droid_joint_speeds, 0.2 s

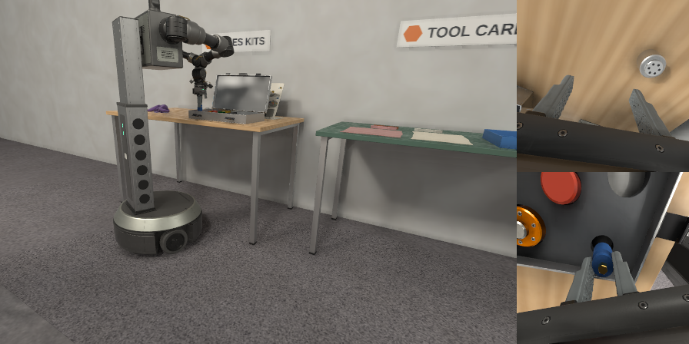R joints 87 -14 -112 101 -69 -8 66, 348 63 890, 1 0 -100, -66 -75 -1, 25. L joints 93 51 -111 88 -63 5 75, 551 401 933, 7 -11 -99, 80 60 -1, 76. Torso joints 805. Base. Camera -561 -1755 1007, 60 75 -28, 79 -62 4

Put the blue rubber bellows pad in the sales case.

[-0.02, -0.03, -0.01, -0.03, -0.02, 0.02, 0.03, 0.78, -0.05, -0.55, -0.14, -1.44, -0.27, 0.46, -0.21, 0.31, 0.000, 0.000, 0.000, 0.00]
